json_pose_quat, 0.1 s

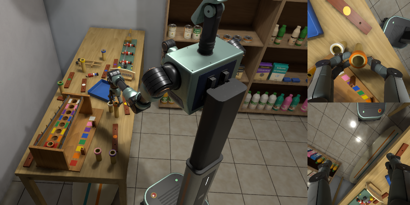R 528 -209 250, 0 0 -100, 0 100 0, 126, tips 0 -75 146, 12 74 147, -12 74 147. L 565 183 133, 0 0 -100, -98 -19 0, 35, tips 0 26 145, 12 -26 146, -12 -25 146. Base. Camera -534 731 1260, 58 -46 -67, -58 -81 5
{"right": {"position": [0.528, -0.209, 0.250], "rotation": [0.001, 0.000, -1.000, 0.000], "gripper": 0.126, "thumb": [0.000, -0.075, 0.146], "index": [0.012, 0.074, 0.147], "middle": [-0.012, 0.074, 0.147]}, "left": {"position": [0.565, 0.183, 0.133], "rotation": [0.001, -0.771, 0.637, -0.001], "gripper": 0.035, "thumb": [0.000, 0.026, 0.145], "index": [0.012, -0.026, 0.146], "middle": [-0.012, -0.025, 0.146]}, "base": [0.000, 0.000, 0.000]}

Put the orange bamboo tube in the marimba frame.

{"left": {"position": [0.565, 0.184, 0.143], "gripper": 0.020, "thumb": [0.000, 0.018, 0.143], "index": [0.012, -0.019, 0.145], "middle": [-0.012, -0.020, 0.146]}}
